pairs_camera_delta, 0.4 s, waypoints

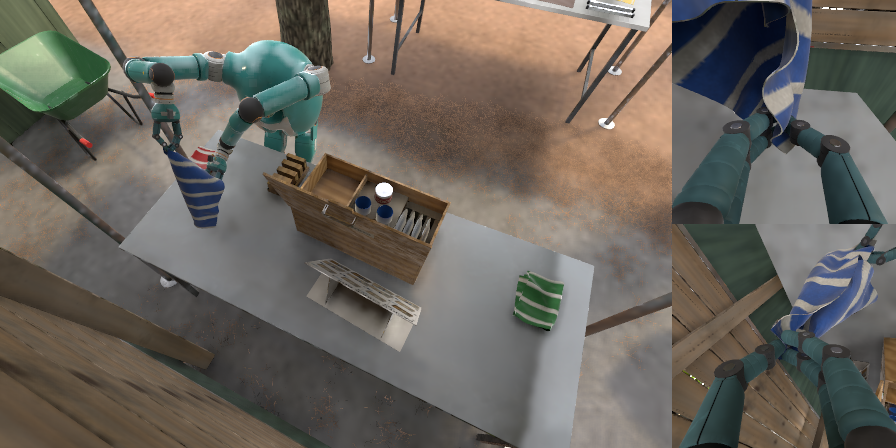R -587 -271 1230, -10 91 40, 70 -22 68, 0, tips 0 -7 146, 12 5 147, -12 4 147. L -566 -155 1532, -33 92 -20, -93 -29 21, 0, tips 0 4 146, 12 -2 147, -12 -3 147. Base. Camera 1382, -3 -49 -87

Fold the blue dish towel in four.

R: position x=+0 y=+1 z=+1 rotation rx=-1.1 ry=+14.8 rz=+6.1 thumb thumb_x=+0 thumb_y=+17 thumb_z=-9 index index_x=+0 index_y=-13 index_z=-6 middle middle_x=+0 middle_y=-13 middle_z=-6 | L: position x=+8 y=-21 z=-1 rotation rx=+3.8 ry=+1.6 rz=-0.9 grip=+1 thumb thumb_x=+0 thumb_y=-29 thumb_z=-20 index index_x=+0 index_y=+25 index_z=-15 middle middle_x=+0 middle_y=+22 middle_z=-13 | base forward=+0 left=+0 turn_left=+0.0
